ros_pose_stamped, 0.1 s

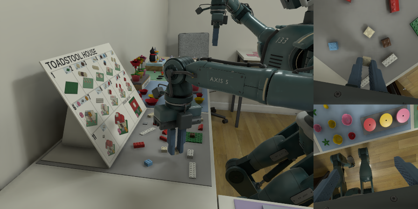R 329 -208 258, 0 0 -100, 0 -100 0, 110. L 423 396 39, 1 0 -100, -83 -56 0, 15. Base. Camera 367 942 363, 18 -92 -35, -98 -20 1
right_pose: {position: {x: 0.3290, y: -0.2080, z: 0.2577}, orientation: {x: -1.000, y: 0.000, z: 0.000, w: 0.000}}
right_gripper: {position: 0.1100}
left_pose: {position: {x: 0.4228, y: 0.3962, z: 0.0387}, orientation: {x: -0.884, y: 0.467, z: -0.004, w: 0.001}}
left_gripper: {position: 0.0146}
base: {forward: 0.0000, left: 0.0000, turn_left: 0.000}

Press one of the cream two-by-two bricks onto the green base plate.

right_pose: {position: {x: 0.3290, y: -0.2079, z: 0.2578}, orientation: {x: -1.000, y: 0.000, z: 0.000, w: 0.000}}
left_pose: {position: {x: 0.4141, y: 0.3673, z: 0.0425}, orientation: {x: -0.848, y: 0.529, z: -0.003, w: 0.003}}
left_gripper: {position: 0.0000}
base: {forward: 0.0001, left: 0.0001, turn_left: 0.000}
